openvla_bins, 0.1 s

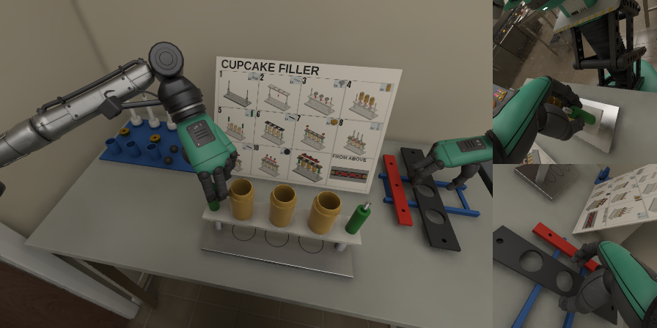R 453 47 578, 2 67 74, -98 -14 15, 64, tips 15 7 125, 24 86 126, 6 86 125, -10 40 66, -22 39 59. L -69 47 446, 5 68 73, -55 -59 59, 14, tips 15 -33 124, 23 -62 125, 6 -63 125, -10 -42 56, -22 -42 51. Base. Head 11 43. Camera 1321, -2 -66 -75

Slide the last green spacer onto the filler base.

128 128 128 128 128 128 169 128 128 128 128 128 128 128 128 128 128 128 128 128 128 128 128 128 128 128 128 128 0 127 134 130 128 125 128 129 125 129 128 128 128 128 128 128 128 128 128 128 128
